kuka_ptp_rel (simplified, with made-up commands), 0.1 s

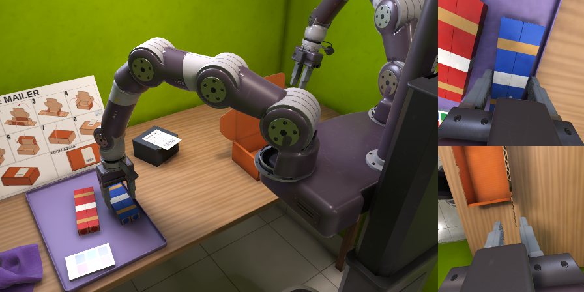R joints 15 31 17 91 20 47 -122, 471 -241 230, -1 26 -96, 100 3 0, 30. L joints 34 69 5 79 0 27 -33, 447 454 33, 0 1 -100, 2 -100 0, 64. Torso joints 771. Base. Camera -407 669 790, 69 -46 -56, -54 -84 2

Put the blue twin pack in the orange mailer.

L: PTP_REL {A1 0.03, A2 0.01, A3 0.00, A4 -0.01, A5 0.00, A6 0.06, A7 -0.04}
L: GRIP(61.1)
